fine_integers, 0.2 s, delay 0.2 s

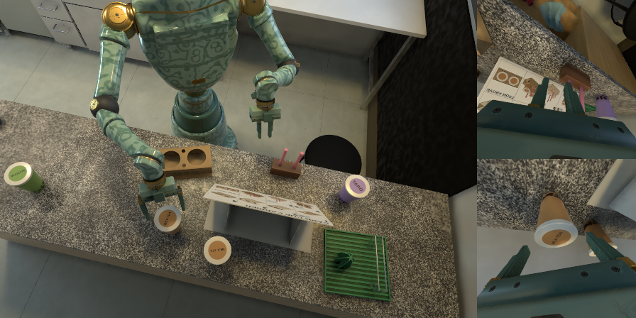R 692 -250 1022, 54 -1 -84, 2 100 0, 110. L 492 182 1013, 49 -7 -87, 12 99 -1, 30. Base. Camera 1026 -148 2052, -40 17 -90, 30 95 5
69153,-25036,102209,191,25705,-85,11000,49199,18181,101272,1553,26197,-609,3047,0,0,0

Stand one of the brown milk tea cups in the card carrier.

69306,-24980,101608,237,25665,-30,11000,49241,18143,101227,1559,26195,-615,3047,7,-20,5
